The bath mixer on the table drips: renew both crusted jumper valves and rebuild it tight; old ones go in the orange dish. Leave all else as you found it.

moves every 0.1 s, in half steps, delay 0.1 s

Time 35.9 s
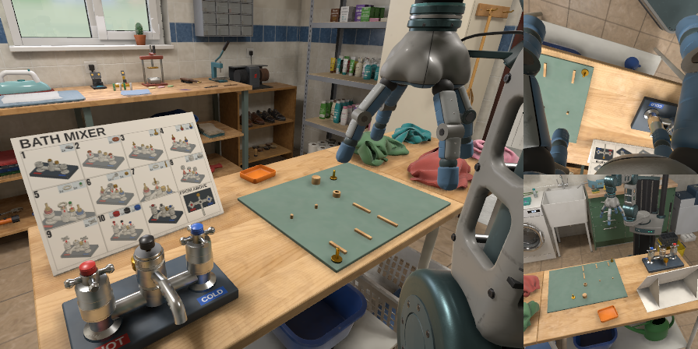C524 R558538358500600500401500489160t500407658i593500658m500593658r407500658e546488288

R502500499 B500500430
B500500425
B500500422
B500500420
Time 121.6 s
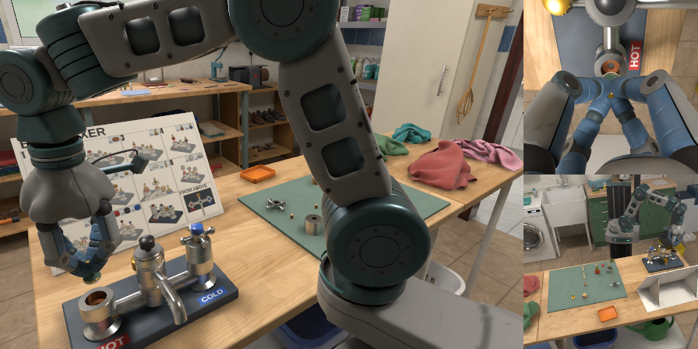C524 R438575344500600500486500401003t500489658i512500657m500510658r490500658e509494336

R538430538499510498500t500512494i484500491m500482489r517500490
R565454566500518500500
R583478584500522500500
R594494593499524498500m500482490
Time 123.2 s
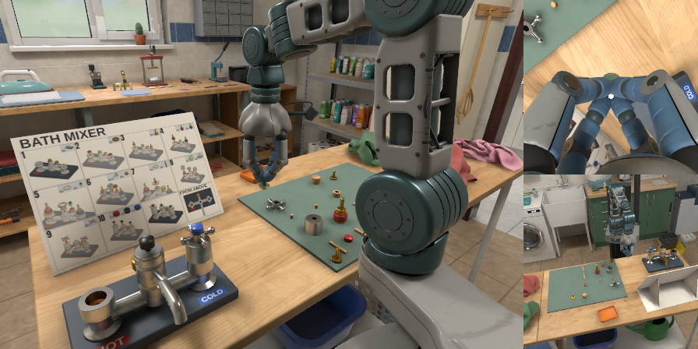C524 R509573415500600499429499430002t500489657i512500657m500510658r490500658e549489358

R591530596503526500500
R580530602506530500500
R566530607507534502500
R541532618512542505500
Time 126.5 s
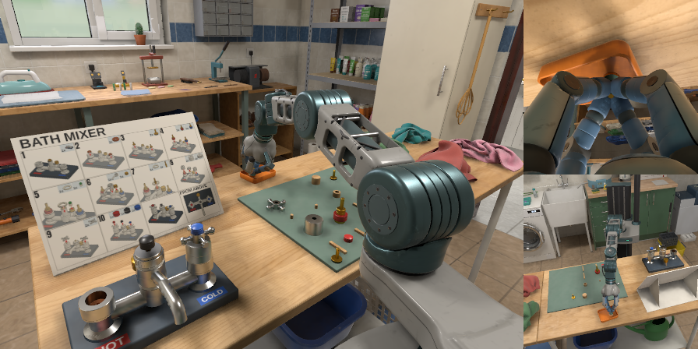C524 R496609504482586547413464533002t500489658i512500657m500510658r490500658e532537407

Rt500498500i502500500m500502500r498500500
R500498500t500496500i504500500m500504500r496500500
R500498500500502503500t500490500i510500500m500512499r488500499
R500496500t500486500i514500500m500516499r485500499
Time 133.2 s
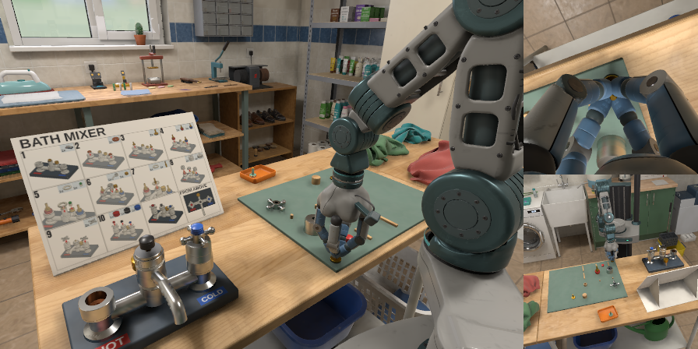C524 R545607393500600500413500549002t500492658i512500657m500513658r490500658e575488354

R500458500e537498479
R503458500e534498478
R500472500t500510495i487500493m500484492r515500492
Rt500511494i485500492m500482490r516500491
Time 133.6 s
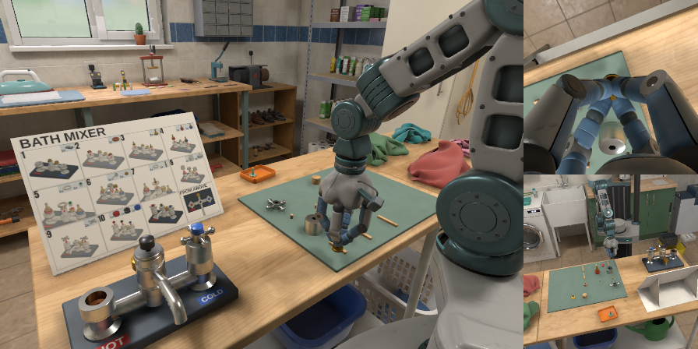C524 R546600393500600500413500549002t500492658i512500657m500513658r490500658e580488351

Rt500510495i487501493m500484491r515501492
Rt500509495i489501494m500485492r513501493
Ri489501494r513501493
Ri489501494r513501493
hold
R498500501
hold
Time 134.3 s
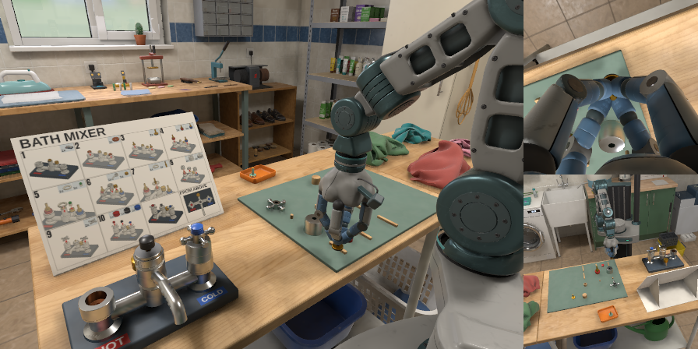C524 R545599393500600500413500549002t500492658i512500657m500513658r490500658e581488350

hold
hold
R500482500
R496460498500498500500e525500483
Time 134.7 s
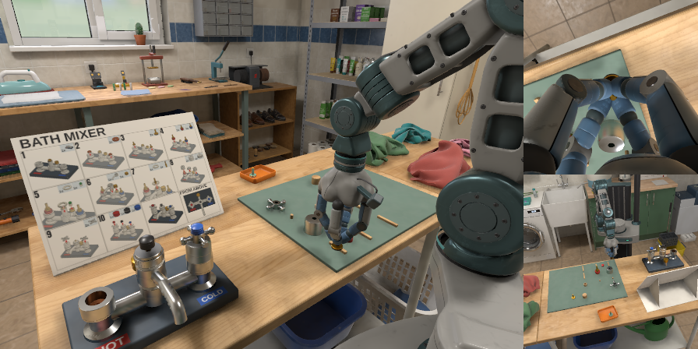C524 R545599393500600500413500549002t500492658i512500657m500513658r490500658e581488350

R483434493500492500500
R467418483500482500500t500510495i487501493m500483491r515501492
R434420472500468500500t500511494i485501491m500482490r516501490
R407432459499454498500t500512493i484501490m500480488r518501489
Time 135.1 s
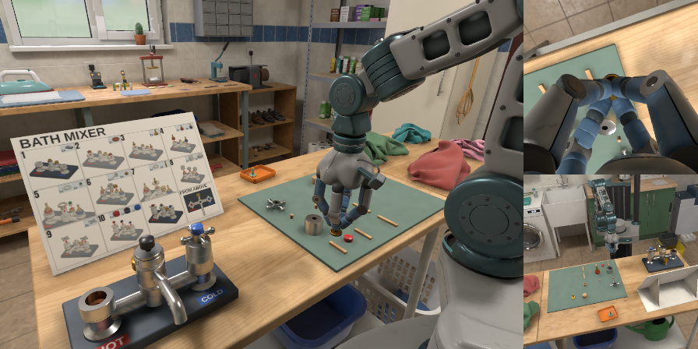C524 R541585391500600501409500541002t500492658i512500657m500513658r491500658e586488344

R390444452497444500500i484501490r518501489
R383452447498440501500i484501491m500481489r517501490
R382456446500438500500i484501491r517501490
R382458446500438500500i484501491r517501490
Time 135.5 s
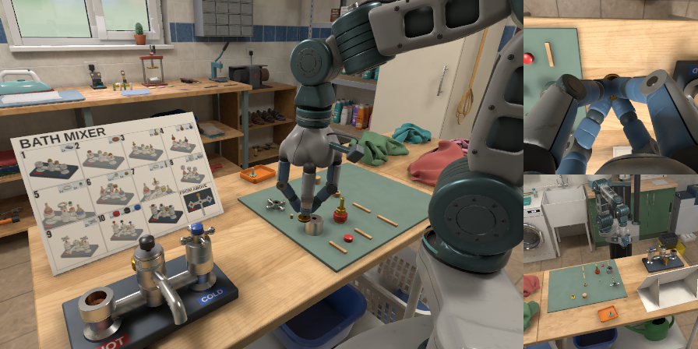C524 R521575382500600500400500508002t500492658i512500657m500513658r491500658e581488347

R381462447499438498500i484501491r517501490
R381468447498438501500t500511494i484501491r517501490
R379480446498438501500i484501491r517501490
R378488444498438501500i484502491r517502490
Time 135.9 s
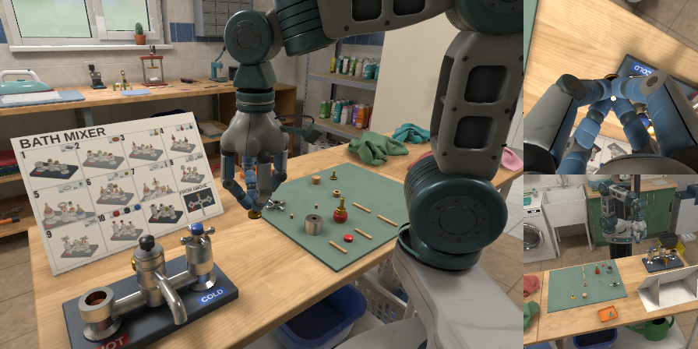C524 R497566371500600500406500465002t500492658i512500657m500513658r491500658e564488351

R376496445500436500500i484502491r517502490
R376498445501436502500i484502491r517502490
R378500444500436503500i484502491r517502490
R378502444500438503500i484502491r517502490
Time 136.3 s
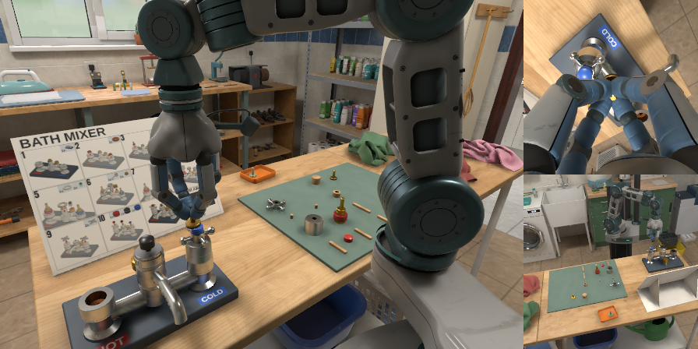C524 R468565358501600500436501423002t500492658i512500657m500513658r491500658e536491350

R379506446500438503500i484502491r517502490
R385514449501442502500i484502491r517502490
R408536458501452502500i484502491r517502490
R434560470500466503500i484502491m500480489r517502490
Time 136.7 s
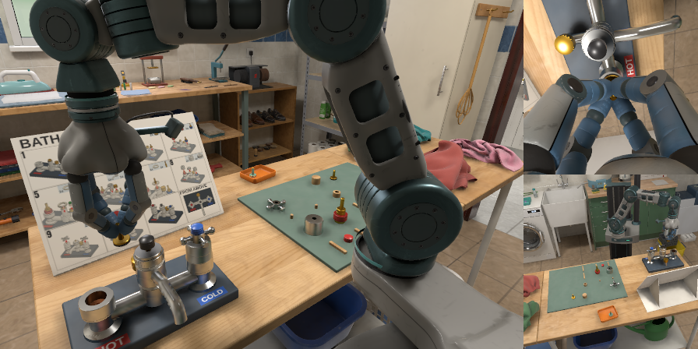C524 R444567347501600500474500403002t500492658i512500657m500513658r491500658e513498345

R464576486500482503500i484502491r517502490
R487578498i484502491r517502490
R500566500i484502491r517502490
R503546503i484502491r517502490
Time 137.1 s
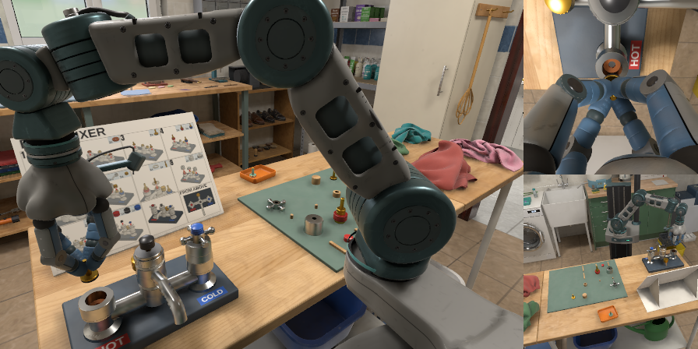C524 R437580344501600500486500401002t500492658i512500657m500513658r491500658e508502344

R503526503i484502491r517502490
Ri484502491r517502490
Ri484502491r517502490
Ri484502491r517502490
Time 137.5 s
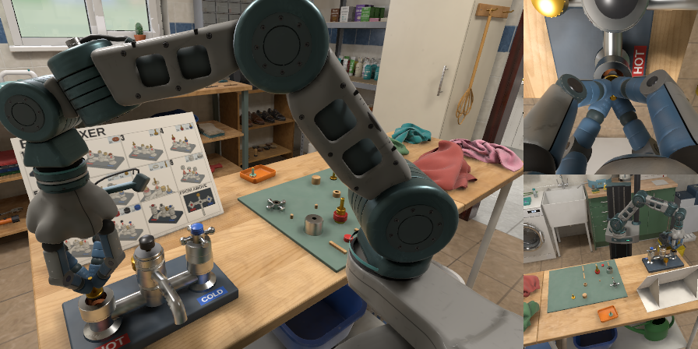C524 R437587344500600500486500401002t500492658i512500657m500513658r491500658e507503344

Ri484502491r517502490
R500502500i484502491r517502490
R500506500i484502491r517503490
R500510500i484503491r517503490
R500510500i484503491r517503490
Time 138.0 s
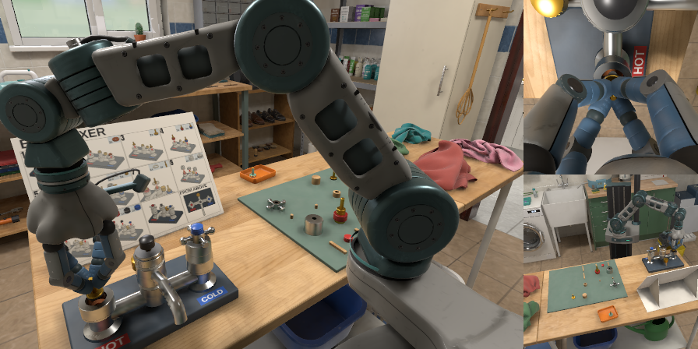C524 R437588344500600500486500401002t500492658i512500657m500513658r491500658e507503344

R500510500i484503491m500480488r517503490
R500510500i484503491r517503490
R501512502i484503491r517503490
R501512502i484503491r517503490
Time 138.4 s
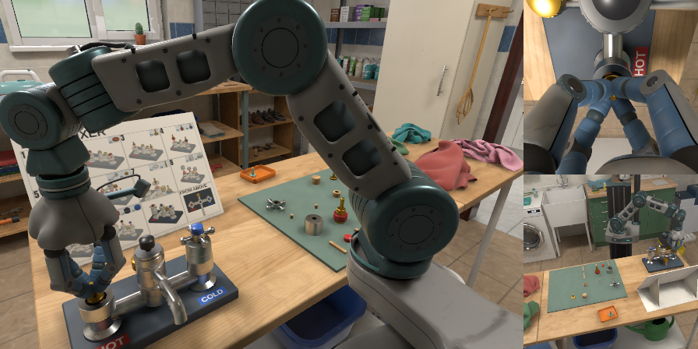C524 R437590344500600500486500401002t500492658i512500657m500513658r491500658e506504345

R500510500i484503491r517503490
R500510500i484503491r517503490
R500508500i484503491r517503490
Ri484503491r517503490
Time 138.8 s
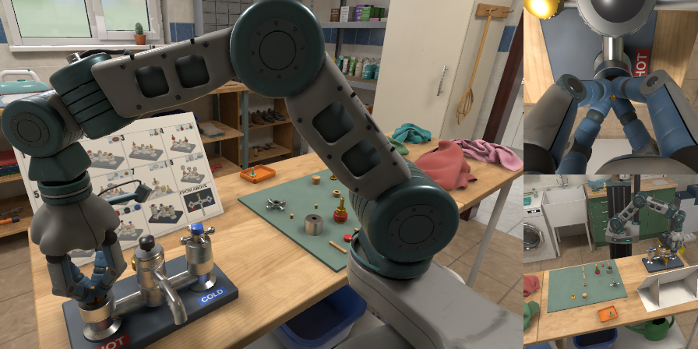C524 R437592344500600500486500401002t500492658i512500657m500513658r491500658e506504345

Ri484503491r517503490
Ri484503491r517503490
Ri484503491r517503490
Rt500508496i488502493m500484492r513502493
Rt500503499i496501498m500495498r504501498
R500500500500502500500t500499500i501500500m500501500r499500500
R500500500500504500500t500497500i503500500m500503500r497500500
R502496499500504500500t500495499i505500499m500505499r495500499
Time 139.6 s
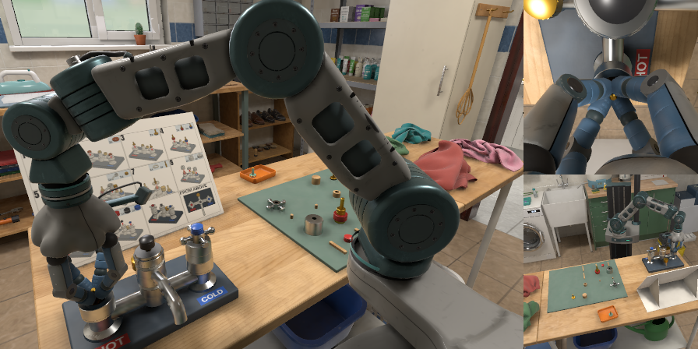C524 R437592344500600500485500401005t500490658i513500657m500514659r489500659e506504345

R502482499t500482499i517500500m500516499r483500499
R500462500t500481499i517500500m500516499r482500499
R498434501500498500500t500486500i511500501m500510500r487500500
R501416502500496500500t500495500i503500500m500503500
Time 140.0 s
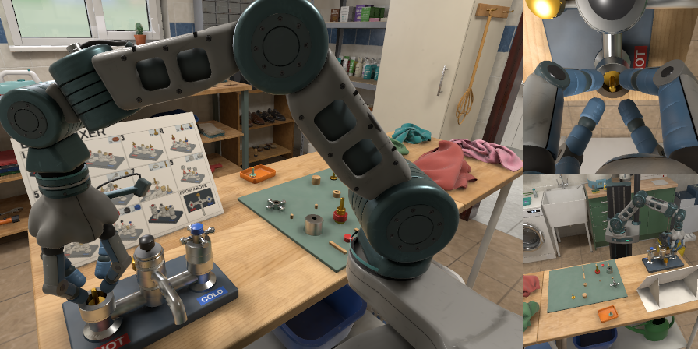C524 R437585345500600500484500401038t500472657i529500657m500529658r473500657e507502344

R510418505
R522432516500502500500
R548454538499508498500
R577474558499512498500
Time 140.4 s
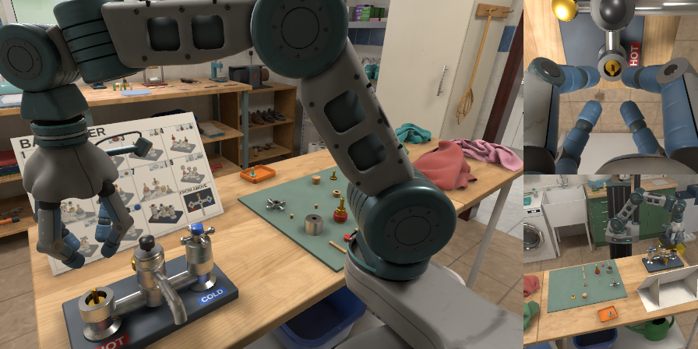C524 R442571348500600500483500402039t500471657i529500657m500529658r472500658e514498346

R598488574500514500500
R606496580500516500500
R609500580500518497500
R609500580500518497500
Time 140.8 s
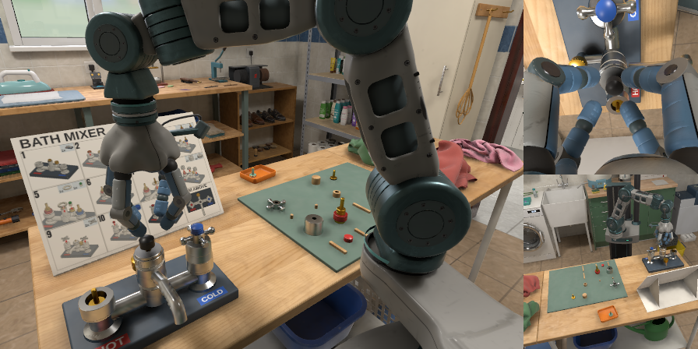C524 R463569364499600500472500404039t500471657i529500657m500529658r472500658e534492352

R607500582499518498500
R607500582500518500500
R607504582502518499500
R608510579500518497500e574498513
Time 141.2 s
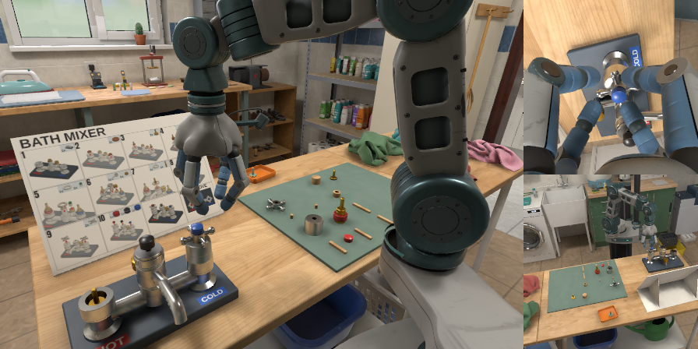C524 R485570381499600500459500409039t500471657i529500657m500529658r472500658e552489355

R606516580499518498500
R607522582500518500500
R606524580502518499500
R605524579502518499500
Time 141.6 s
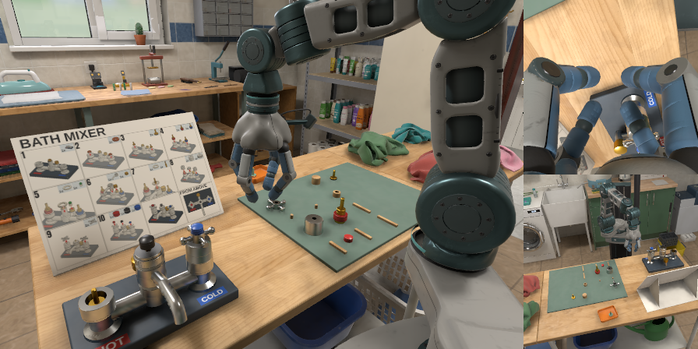C524 R505573395499600500449499414039t500471657i529500657m500529658r472500658e562489357

R605524579500518500500
R606526580500518500500
R606526580502518499500
R605526579502518499500
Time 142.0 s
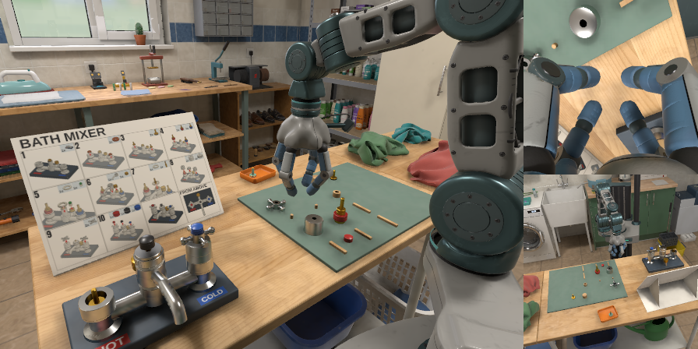C524 R527578412499600499439499421039t500471657i529500657m500529658r472500658e571490359

R603524577502518499500
R599526575502516499500
R587526565502514499500
R570526553502512499500
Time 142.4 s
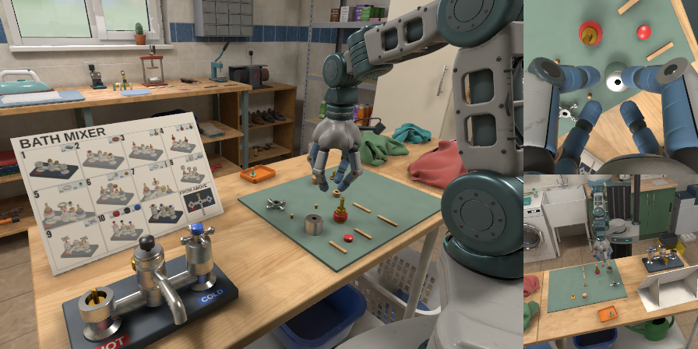C524 R550585429500600500429500430038t500471657i529500657m500529658r472500658e577492368

R546530535502508499500
R523536517500504500500
R508524506
hold
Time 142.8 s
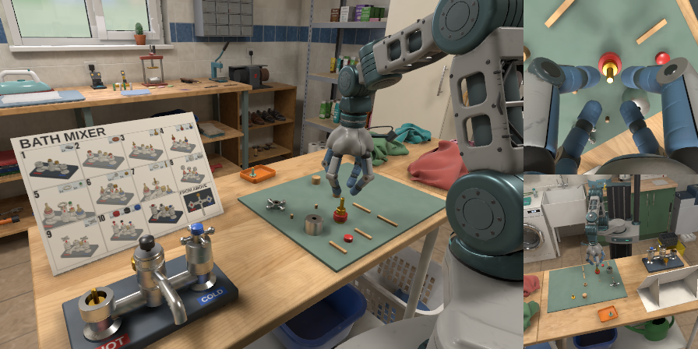C524 R557591434500600499426499432038t500471657i529500657m500529658r472500658e578495373

R500500500
hold
hold
R500520500
R500542500
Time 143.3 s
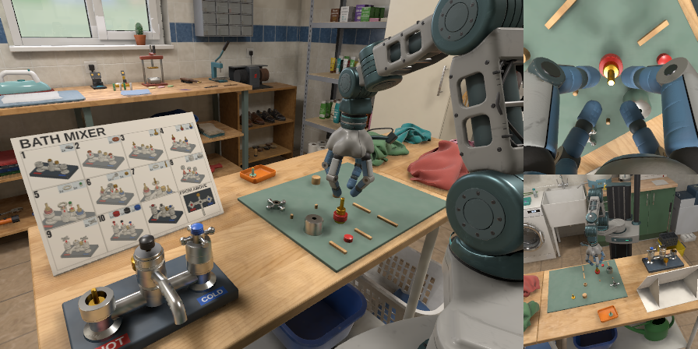C524 R557591434500600500426500432038t500471657i529500657m500529658r472500658e578495373

R500558500
R499560498
R499552498
R500538500
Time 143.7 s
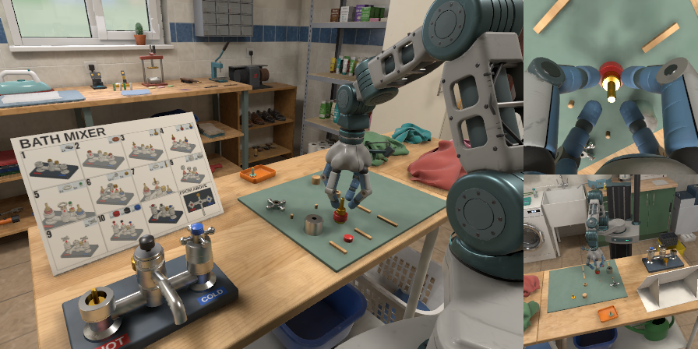C524 R556603434500600499426499432038t500471657i529500657m500529658r472500658e576498378

R500518500
hold
R500500500
hold
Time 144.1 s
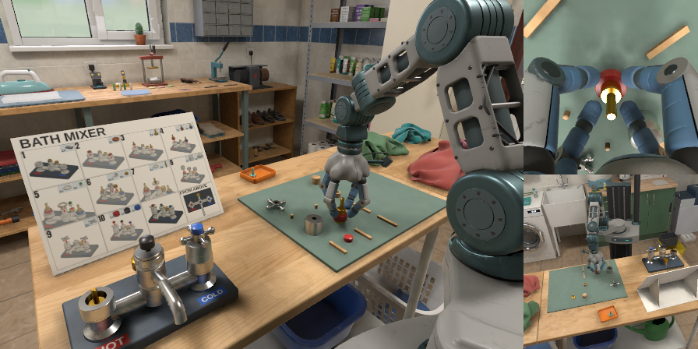C524 R556606434500600499426500432038t500471657i529500657m500529658r472500658e576499379

hold
Rt500505500i495500500m500494500r505500500
hold
Rt500505500m500494500r506500500
Rt500505500i495500500m500494500r506500500
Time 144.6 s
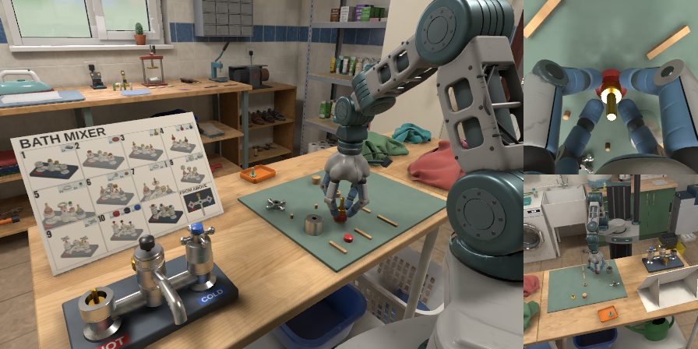C524 R556606434500600500426500432029t500476657i524500657m500524658r476500658e576499379

Rt500505500i495500500m500494500r506500500
Rt500505500i495500500m500494500r506500500
Rt500505500i495500500m500499500r506500500
Rt500504498i494500497m500492496r507500496
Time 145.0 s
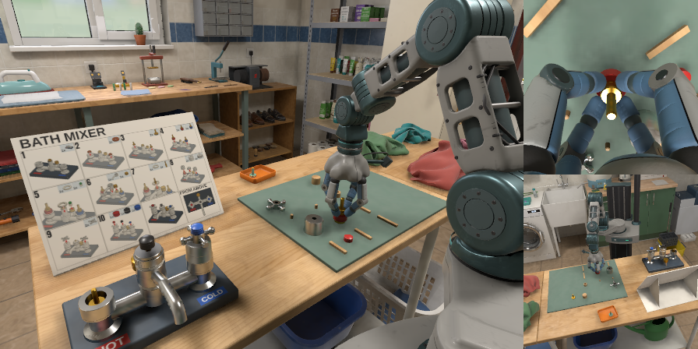C524 R556606434500600500426500432021t500480658i521500658m500520659r481500659e576499379

Rt500512493i481500489m500479488r520500488
Rt500520487i469500480m500467478r532500478
Rt500522486i467500477m500465476r534500476
Rt500521488i468500479
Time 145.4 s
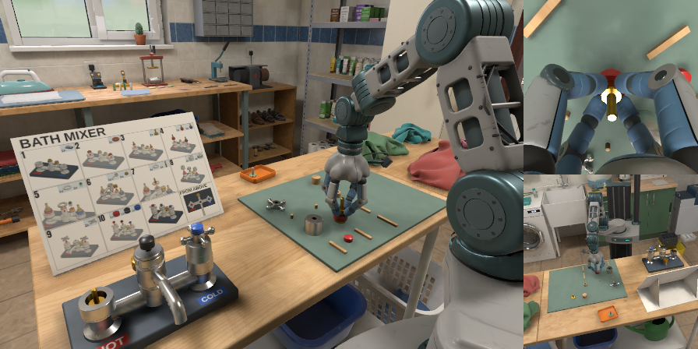C524 R556606434500600500426500432017t500482656i519500657m500519657r482500657e576499379

Rt500516492i475500485m500472484r526500484
Rt500514493i477500487m500475486r524500486
hold
R500496500
R500480500
R499456498
R495424497
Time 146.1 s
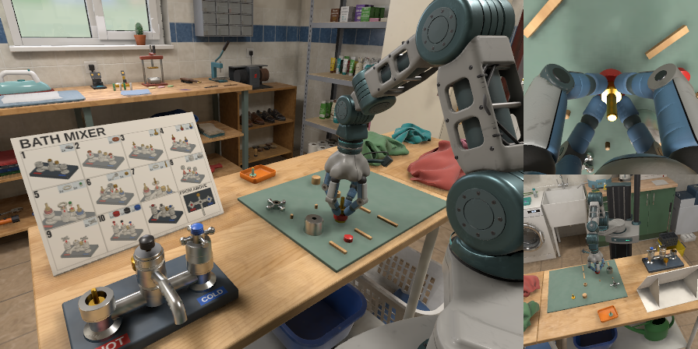C524 R557605434500600500426500432018t500482656i519500657m500519657r482500657e576498379

R488402492500496500500t500515492i475500485m500473484r526500484
R468398475500484500500t500517490i472500482m500470481r529500481
R444408456500474500500t500519489i469500480m500467478r532500479e501480449
R417432437499462498500t500520488i468500479m500466477r533500478
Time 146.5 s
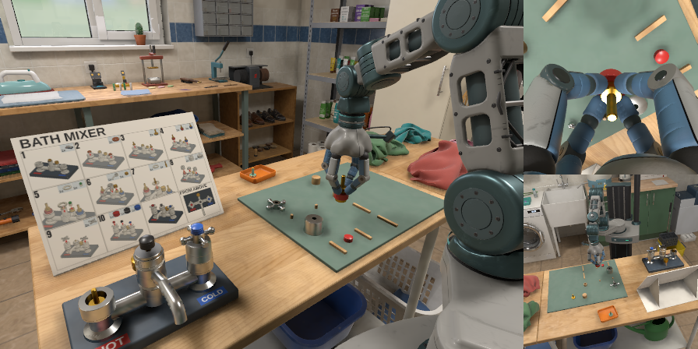C524 R554587432500600500429500429017t500482656i519500657m500519657r482500657e577493370

R401454425499454498500
R390468418499450498500
R390470415498450501500
R391470417498450501500
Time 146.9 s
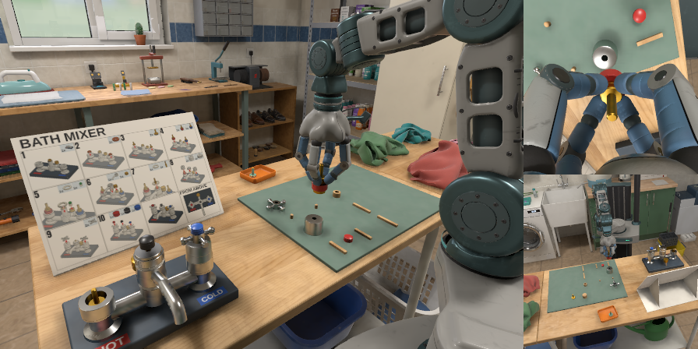C524 R531575415500600501458501409017t500482656i519500657m500518657r482500657e573490359

R391468417498450501500
R390468418499450498500
R391470417499450498500
R391472417498450501500
